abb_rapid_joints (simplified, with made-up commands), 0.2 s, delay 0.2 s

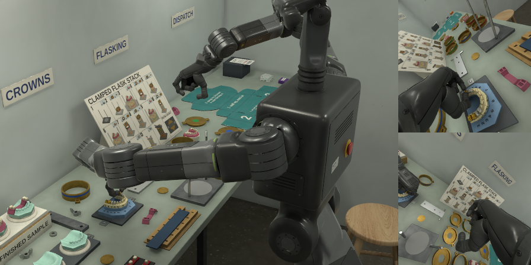R joints 127 53 -118 121 -105 66 -110, 454 -210 301, 0 0 -100, 100 0 0, 28, tips 16 17 107, 16 77 108, 6 43 74, -10 40 66, -21 39 60. L joints 77 18 -100 51 127 -52 -71, 560 51 45, 0 -2 -100, -6 100 -2, 0, tips 18 -35 106, 19 -55 108, 7 -43 70, -10 -41 62, -22 -40 56. Torso joints 382. Base. Camera -383 1159 944, 46 -78 -43, -86 -51 0
T_ROB_R: MoveAbsJ [127.4,53.4,-118.2,120.7,-105.1,66.1,-109.5], v10, fine, tool0;
T_ROB_R: g_MoveTo 27.9;
T_ROB_R: Set_thumb [16.0,17.2,106.7];
T_ROB_R: Set_index [16.2,76.8,107.6];
T_ROB_R: Set_middle [6.4,43.4,74.0];
T_ROB_R: Set_ring [-9.7,40.4,65.7];
T_ROB_R: Set_little [-21.4,39.2,59.6];
T_ROB_L: MoveAbsJ [76.8,17.9,-99.8,50.7,126.8,-52.5,-71.3], v10, fine, tool0;
T_ROB_L: g_MoveTo 0.0;
T_ROB_L: Set_thumb [17.6,-34.7,106.4];
T_ROB_L: Set_index [18.6,-54.9,108.3];
T_ROB_L: Set_middle [6.7,-43.3,69.7];
T_ROB_L: Set_ring [-9.7,-41.2,62.0];
T_ROB_L: Set_little [-21.5,-40.1,55.8];
Set_torso [382.2];
Set_base [0.0,0.0,0.0];

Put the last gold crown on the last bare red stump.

T_ROB_R: Set_thumb [16.1,17.3,106.8];
T_ROB_R: Set_index [15.9,77.3,107.7];
T_ROB_R: Set_middle [6.4,43.8,73.7];
T_ROB_R: Set_ring [-9.8,40.6,65.2];
T_ROB_R: Set_little [-21.1,39.2,59.7];
T_ROB_L: MoveAbsJ [76.4,17.5,-99.6,49.9,126.8,-52.6,-71.9], v20, fine, tool0;
T_ROB_L: Set_thumb [17.7,-37.4,105.0];
T_ROB_L: Set_index [18.7,-52.6,107.0];
T_ROB_L: Set_middle [6.6,-43.2,69.6];
T_ROB_L: Set_ring [-9.7,-41.4,62.0];
T_ROB_L: Set_little [-21.3,-40.1,55.7];
Set_base [0.0,-0.1,0.0];
